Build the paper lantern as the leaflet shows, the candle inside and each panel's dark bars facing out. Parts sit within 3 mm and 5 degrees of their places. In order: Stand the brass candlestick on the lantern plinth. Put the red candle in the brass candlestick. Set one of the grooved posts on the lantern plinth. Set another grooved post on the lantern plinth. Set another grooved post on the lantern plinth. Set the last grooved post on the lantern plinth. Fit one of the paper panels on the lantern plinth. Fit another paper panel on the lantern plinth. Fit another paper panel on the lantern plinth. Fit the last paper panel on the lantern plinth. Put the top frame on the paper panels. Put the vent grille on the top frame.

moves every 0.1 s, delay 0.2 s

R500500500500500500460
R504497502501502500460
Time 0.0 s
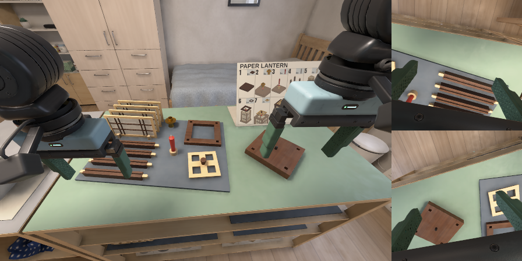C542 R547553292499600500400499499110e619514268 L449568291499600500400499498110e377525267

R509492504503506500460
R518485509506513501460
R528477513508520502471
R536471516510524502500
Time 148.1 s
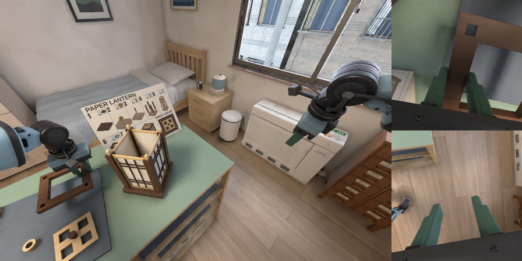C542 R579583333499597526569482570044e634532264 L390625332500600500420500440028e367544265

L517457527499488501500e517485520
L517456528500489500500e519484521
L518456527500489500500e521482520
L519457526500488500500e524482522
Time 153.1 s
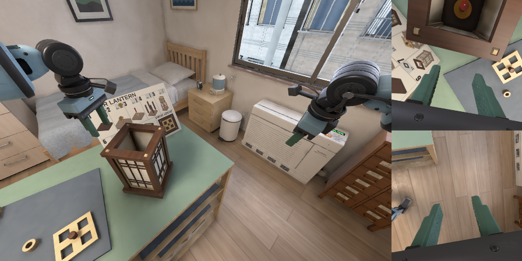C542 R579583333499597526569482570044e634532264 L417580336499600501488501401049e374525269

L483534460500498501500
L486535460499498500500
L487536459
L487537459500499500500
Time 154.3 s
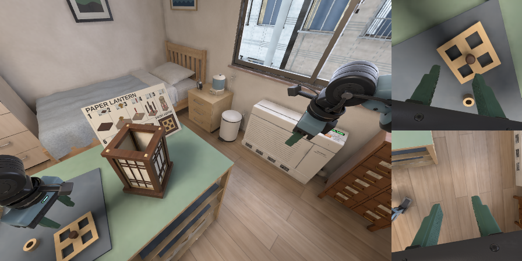C542 R579584333499597526569482570044e634533264 L399626285500600500492500400049e354550226

L498517495
L500509498
hold
hold
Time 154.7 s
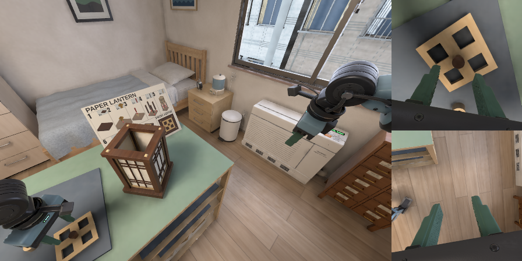C542 R579584333499597526569482570044e634533264 L397636281500600500493500400049e354551226

hold
L501503500
L502507500500501500500
L503512500
L503516500
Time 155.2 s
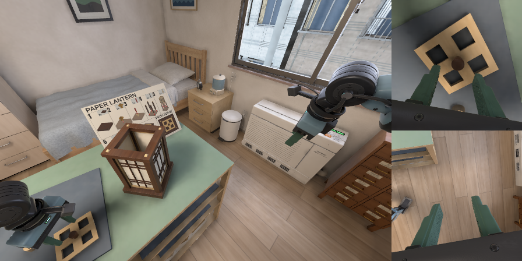C542 R579584333499597526569482570044e634533264 L398637281500600500493500400049e354551227

L502517500
L501515500
L500510500500501500500
L500506500
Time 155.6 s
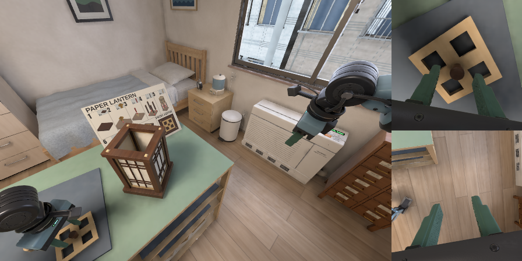C542 R579584333499597526569482570044e634533264 L399643281500600500492500400049e354551231

L500503500500500500500
hold
hold
L500500500500500500460
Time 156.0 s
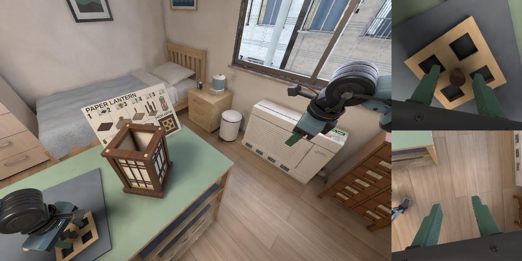C542 R579584333499597526569482570044e634533264 L399646281500600500492500400049e354551232

L500500500500500500460
L500500500500500500460
hold
hold
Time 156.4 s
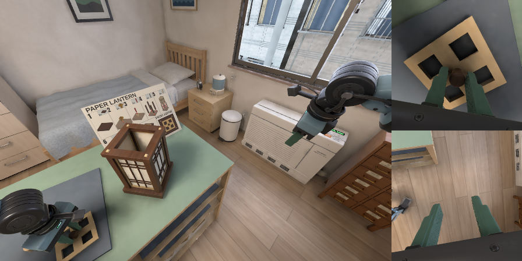C542 R579584333499597526569482570044e634533264 L399646281500600500492500400021e354551232

hold
L500499500
L500496500
L500492500
L500485500
L500480500
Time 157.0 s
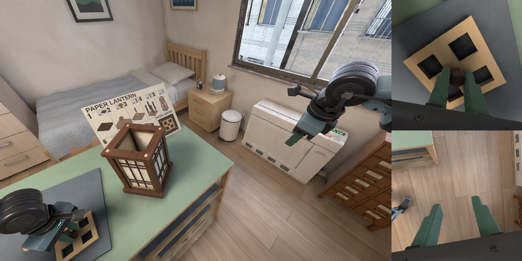C542 R579584333499597526569482570044e634533264 L399645281500600500492500400020e354551231

L500480500
L500485499
L500492500
L500497500
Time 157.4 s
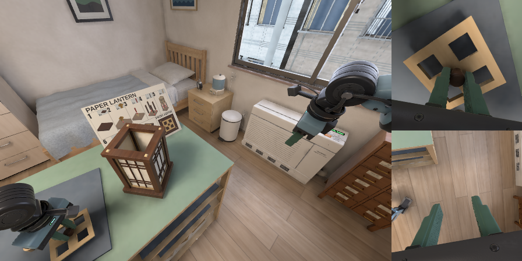C542 R579584333499597526569482570044e634533264 L399637281500600500492500400020e354551227

hold
hold
L502493501500501500500
L505483502500503500500
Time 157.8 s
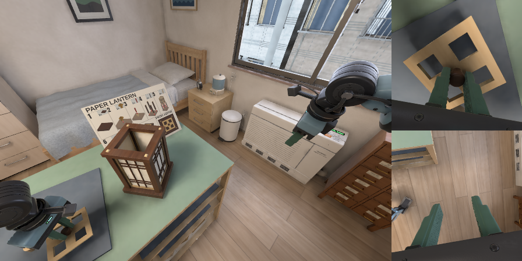C542 R579584333499597526569482570044e634533264 L399636281500600500492500400020e354551226

L511471504500506500500
L516462506500508500500
L522456508499510500500
L525454510499512500500
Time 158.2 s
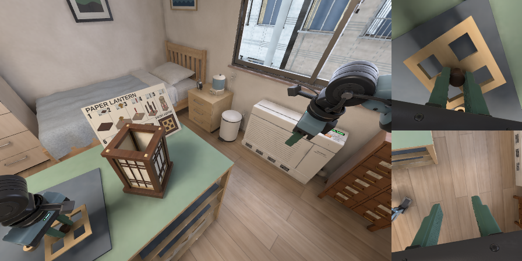C542 R579584333499597526569482570044e634533264 L402627282500600500486500401020e354549227

L527453511500513500500
L527454511500512500500
L527454511500512500500
L528455512499512499500
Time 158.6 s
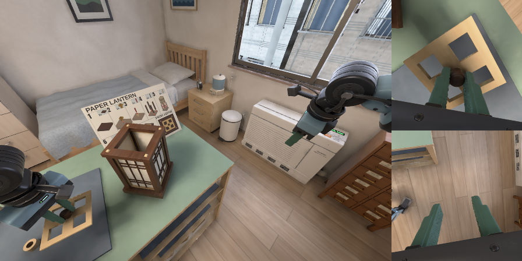C542 R579584333499597526569482570044e634533264 L414604287500600500467500406020e355544238

L529456514499513499500
L528458518500513500500
L528463525500512500500
L527470532500512499500e523476536
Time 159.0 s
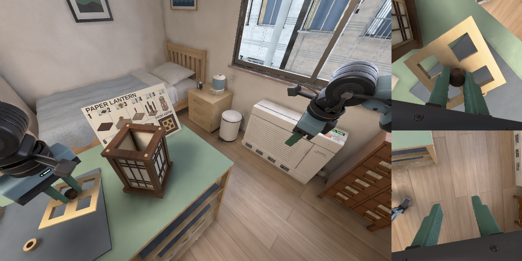C542 R579584333499597526569482570044e634533264 L426585294500600500450500414020e361535253

L526479540500513499500
L523486545500513499500
L522494548500512499500
L520498550501512499500
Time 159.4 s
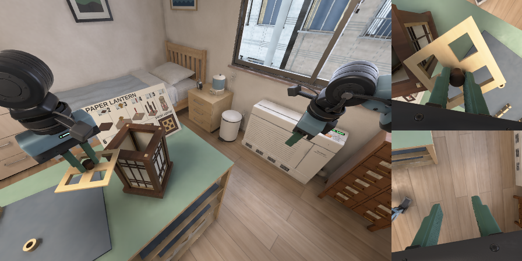C542 R579584333499597526569482570044e634533264 L435575307500600499436499423020e372527269

L518502549501512500500
L516506546501511500500e530498527
L513511536501508500500e523502520
L509512526501505500500e516505514
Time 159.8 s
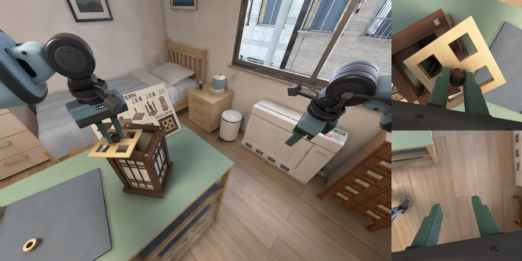C542 R579584333499597526569482570044e634533264 L444574328500600499424499435020e386526282

L504512515501503500500
L501510508
hold
hold
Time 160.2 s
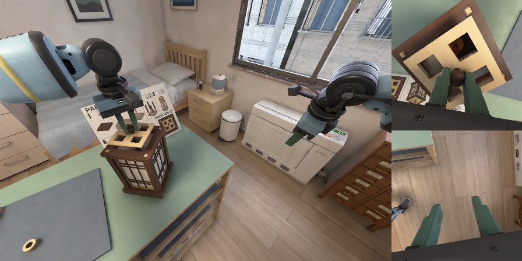C542 R579584333499597526569482570044e634533264 L447579337500600499419500441020e390528286

hold
L500502500
L500504500
L500507500501500501500
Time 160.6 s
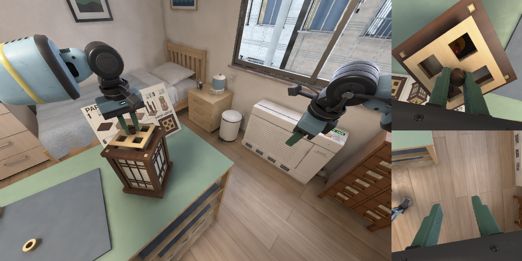C542 R579584333499597526569482570044e634533264 L447580338500600500419500441020e390529286

L500509500
L500509500500500501500
L500508500
L501506501
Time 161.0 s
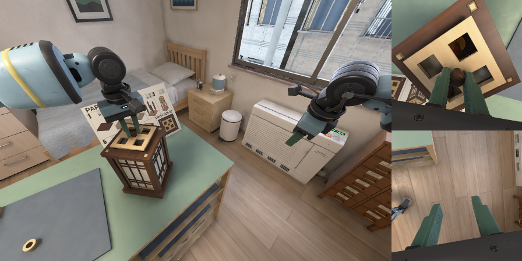C542 R579584333499597526569482570044e634533264 L447583338499600500419499441020e390530287

L500505500
L500502500
L500502500
hold
hold
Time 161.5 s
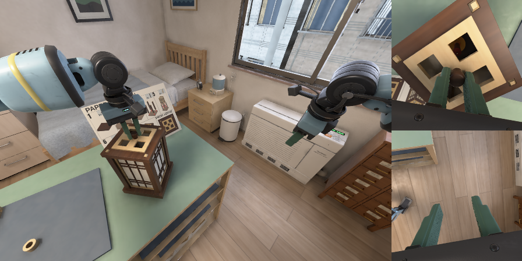C542 R579584333499597526569482570044e634533264 L447585338499600500419499441020e391531287

L500502500500500500522
hold
hold
hold
L500497499
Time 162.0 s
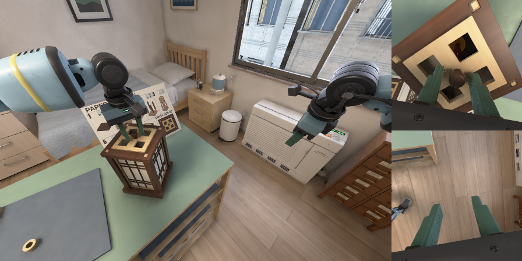C542 R579584333499597526569482570044e634533264 L447585338499600500419499441042e391531287

L500493499
L500483500
L500470501
L500460500e504481497
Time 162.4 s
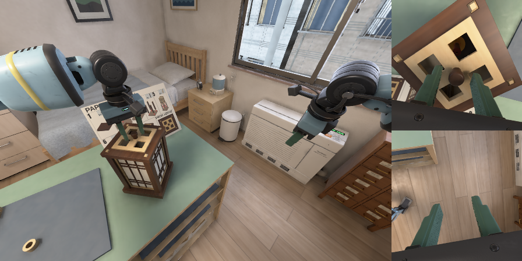C542 R579584333499597526569482570044e634533264 L447582338499600500419499441042e391530287

L500455499e506478497
L500456500e507479497
L500463500
L500474500
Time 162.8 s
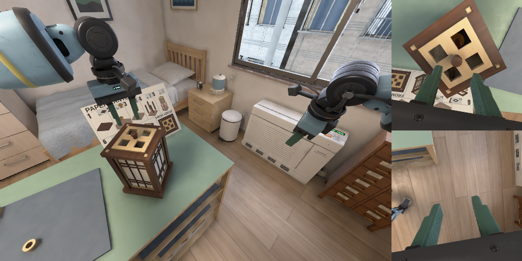C542 R579583333499597526569482570044e634533264 L447564338499600501419500441042e393521286

L500484500
L500491500
hold
hold
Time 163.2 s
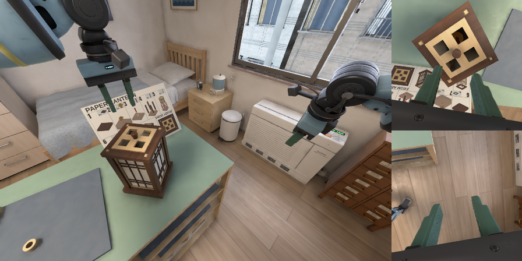C542 R579584333499597526569482570044e634533264 L447556338499600500419499441042e395518285

hold
hold
hold
hold
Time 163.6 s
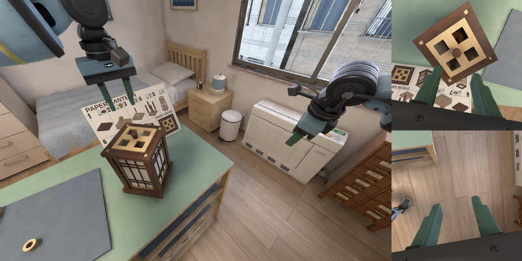C542 R579584333499597526569482570044e634533264 L447555338499600500419499441042e395518285

hold
hold
hold
hold
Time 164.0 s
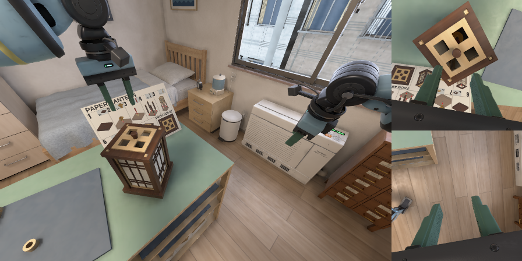C542 R579584333499597526569482570044e634533264 L447555338499600500419499441042e395518285

done
